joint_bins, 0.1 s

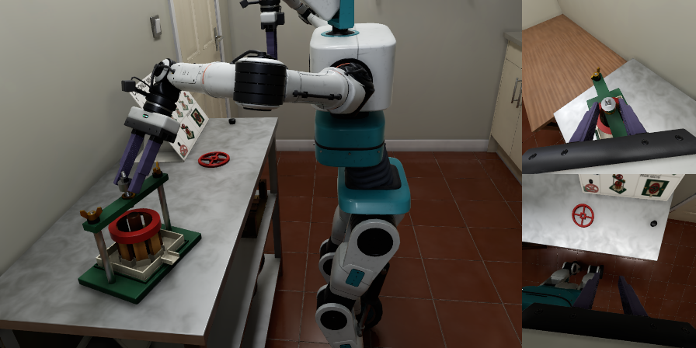R joints 123 64 -80 123 126 -113 68, 295 -265 303, 0 0 -100, 0 -100 0, 44. L joints 125 57 -122 106 68 -91 103, 525 444 211, 34 54 -77, 85 -53 0, 46. Torso joints 383. Base. Camera 75 1197 641, 17 -87 -46, -98 -16 -7

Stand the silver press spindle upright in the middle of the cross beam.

128 128 128 128 128 128 128 87 128 128 128 127 129 128 127 95 128 128 128 128
